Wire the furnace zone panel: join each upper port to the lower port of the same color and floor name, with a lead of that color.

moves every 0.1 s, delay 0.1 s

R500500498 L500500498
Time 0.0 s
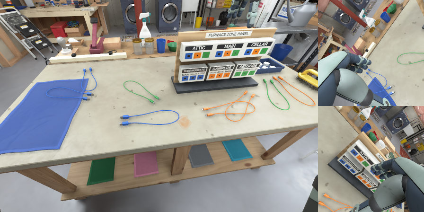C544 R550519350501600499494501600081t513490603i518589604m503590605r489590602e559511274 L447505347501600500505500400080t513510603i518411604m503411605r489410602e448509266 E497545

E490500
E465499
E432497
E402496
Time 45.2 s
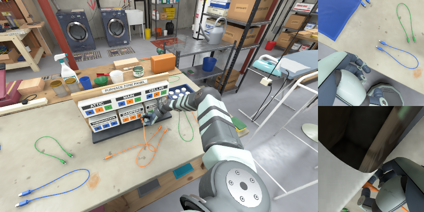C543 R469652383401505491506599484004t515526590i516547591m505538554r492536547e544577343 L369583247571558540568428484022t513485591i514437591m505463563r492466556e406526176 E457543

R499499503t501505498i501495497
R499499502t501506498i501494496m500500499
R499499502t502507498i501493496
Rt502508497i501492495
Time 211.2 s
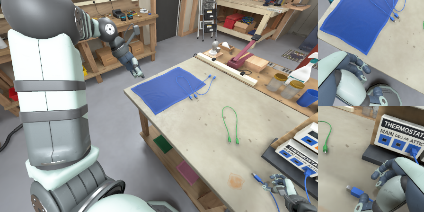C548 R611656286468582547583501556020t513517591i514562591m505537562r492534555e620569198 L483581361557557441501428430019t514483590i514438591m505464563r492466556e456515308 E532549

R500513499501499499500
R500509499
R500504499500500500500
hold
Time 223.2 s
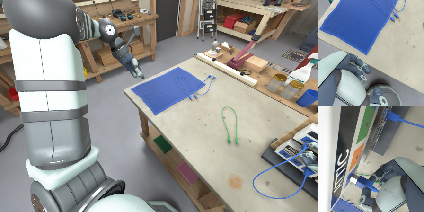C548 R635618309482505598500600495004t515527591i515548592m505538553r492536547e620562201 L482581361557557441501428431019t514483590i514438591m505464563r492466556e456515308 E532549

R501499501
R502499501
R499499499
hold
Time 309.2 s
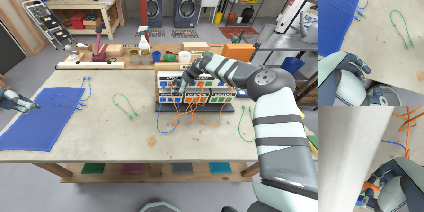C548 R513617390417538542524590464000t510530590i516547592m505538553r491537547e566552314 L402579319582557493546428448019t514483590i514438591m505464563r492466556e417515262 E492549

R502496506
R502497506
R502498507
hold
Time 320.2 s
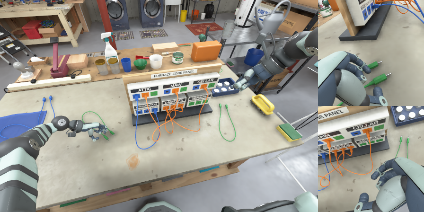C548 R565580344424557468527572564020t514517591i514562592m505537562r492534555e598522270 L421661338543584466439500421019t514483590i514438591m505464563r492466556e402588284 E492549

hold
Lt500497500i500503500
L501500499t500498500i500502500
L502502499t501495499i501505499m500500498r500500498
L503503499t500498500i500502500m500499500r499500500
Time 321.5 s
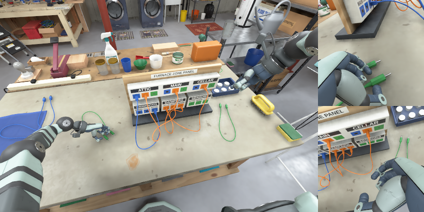C548 R565580344424557468527572564020t514517591i514562592m505537562r492534555e598522270 L423665339543584466438500422014t514480590i514442592m505463562r492466556e404593284 E492549

L500504498
L500504498
L500503498
L501502498
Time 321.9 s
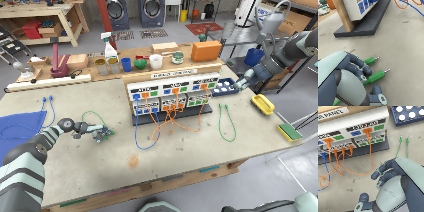C548 R565580344424557468527572564020t514517591i514562592m505537562r492534555e598522270 L423667339543584466438500422014t514480590i514442591m505463562r492466556e404596283 E492549

L501502498
hold
Lt500499501
hold
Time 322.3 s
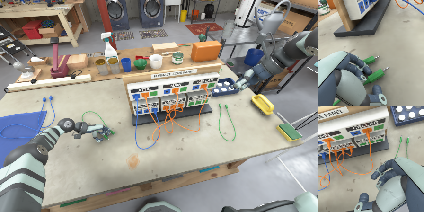C548 R565580345424557468527572564020t514517591i514562592m505537562r492534555e598522271 L423668339543584466438500422014t514480590i514442591m505463562r492466556e404597283 E492549

Lt500497501i500503501
Lt500495500i500504500
Li500505500
Li500505500
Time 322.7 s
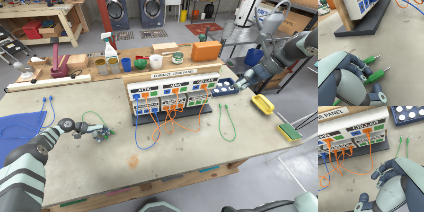C548 R565580345424557468527572564020t514517591i514562592m505537562r492534555e598522271 L423668340543584466438500422010t515477591i515445591m505463562r492466556e404597283 E492549

hold
Lt499498500i500504500
Lt499498500i500504500
Lt499498500i500504500
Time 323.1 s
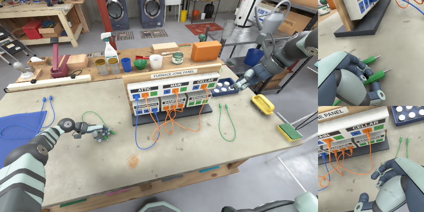C548 R565580345424557468527572564020t514517591i514562592m505537562r492534555e598522271 L423668340543584466438500422005t515474590i515449591m505463562r492466556e404597283 E492549

Lt500497500i500499500
Lt500499499i501502499
Lt500495498i501506498m500500498r500500498
Lt500492496i501510496m500500497
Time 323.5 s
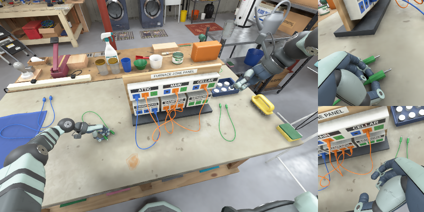C548 R565580345424557468527572564020t514517591i514562592m505537562r492534555e598522271 L423668339543584466438500422003t515473590i516450591m505463562r492466555e404597283 E492549

Lt500491496i501509496r500500497
Li502509496m500500497
Lr500500498
Lt501491496m500500497r500500498
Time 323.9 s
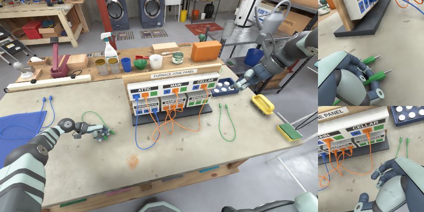C548 R565580345424557468527572564020t514517591i514562592m505537562r492534555e598522270 L423668339543584466438500422002t515472590i516452591m505463558r492466552e404597283 E492549

Lr500500498
hold
Lm500500498r500500498
hold
L501499497
L501496497m500499498r500499498
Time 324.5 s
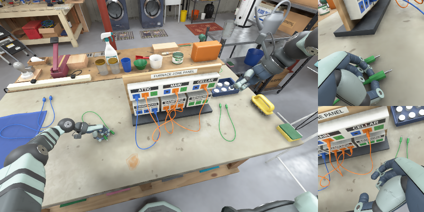C548 R565580345424557468527572564020t514517591i514562592m505537562r492534555e598522270 L423668339543584466438500422001t515472589i517452591m505463555r492466549e404597283 E492549

L501494497t500492497i500508496
L501493498t500496499i499504498
L501493498r500499499
L501493498
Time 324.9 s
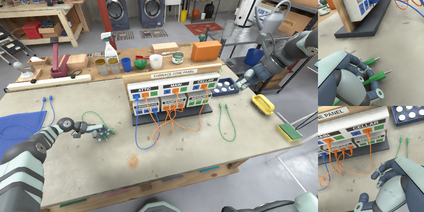C548 R565580344424557468527572564020t514517591i514562592m505537562r492534555e598522270 L423666339543584466438500422002t515472590i515452592m505462553r492465547e404594284 E492549

L500493498r500499500
L500493498
L500493498
L501493498
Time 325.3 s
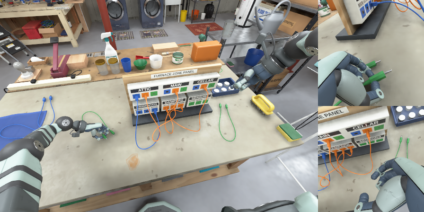C548 R565580344424557468527572564020t514517591i514562592m505537562r492534555e598522270 L423664339543584466438500422003t515472590i515452592m505462553r492464547e403591284 E492549

L501493498
L501493498
L501494498
hold
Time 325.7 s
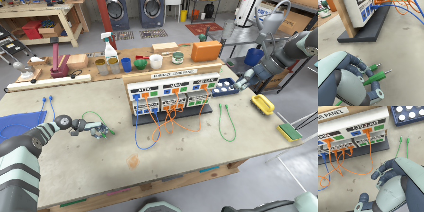C548 R565580344424557468527572564020t514517591i514562592m505537562r492534555e598522270 L423661339543584466438500422003t515472590i515452592m505462553r492464547e403588285 E492549

hold
hold
L500493498
L500485498
L500476499499498500500
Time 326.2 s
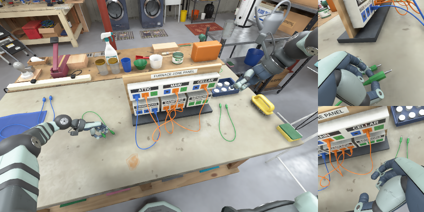C548 R565580344424557468527572564020t514517591i514562592m505537562r492534555e598522270 L423660339543584466438500422003t515472590i515452592m505462553r492464547e403586286 E492549

L500468500498496498500
L500461502497494495500
L499459503495492494500
L499458505493490492500
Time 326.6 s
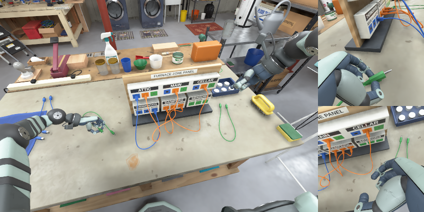C548 R565580344424557468527572564020t514517591i514562592m505537562r492534555e598522270 L423647340548581466442500418003t515472590i515452592m505462553r492464547e402574286 E492549

L499459506492488490500
L499460506492487490500
L499460506492487490500
L500461506492487490500
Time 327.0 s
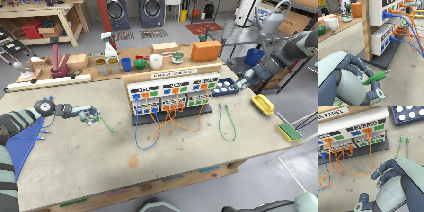C548 R565580344424557468527572564020t514517591i514562592m505537562r492534555e598522270 L423628343564570468457497410003t515472590i515452592m505462553r492464547e398565282 E492549

L500460506493487490500t499495498
L499461506493488491500
L500461506492488491500
L500460506492487490500
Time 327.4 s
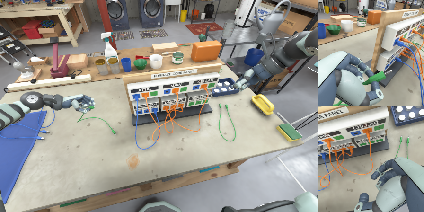C548 R565580344424557468527572564020t514517591i514562592m505537562r492534555e598522270 L423611347579556474475492404003t514472590i515452592m505462553r492464547e395557277 E492549

L499460506492487490500
L499461506492487491500
L500461505493487491500
L500461505493487490500
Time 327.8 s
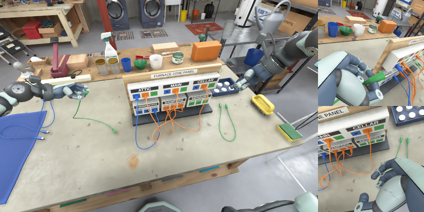C548 R565580344424557468527572564020t514517591i514562592m505537562r492534555e598522270 L423593350590540485492482402003t513472590i515452592m505462553r492464547e393547272 E492549

L500460506492487490500
L500460506492487491500
L500461505493487491500
L500461505493487491500
